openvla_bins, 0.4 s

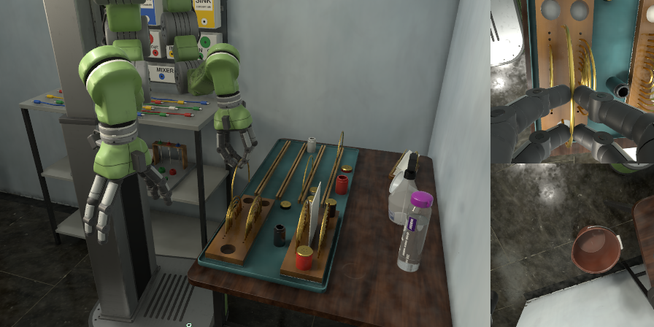R -207 91 766, 0 89 45, 61 -36 70, 126, tips 18 -74 147, 18 74 147, -18 74 147, -18 -74 147. L -14 -9 1098, 15 90 40, 93 0 -36, 0, tips 18 8 147, 18 -8 147, -18 -8 147, -18 8 148. Base. Camera 698, -1 -89 -45

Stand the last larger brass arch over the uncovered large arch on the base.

128 128 128 128 128 128 255 128 128 128 128 128 128 128 128 128 128 128 128 121 167 133 128 128 128 0 128 128 128 128 128 128 128 128 128 128 128 128 128 128 128
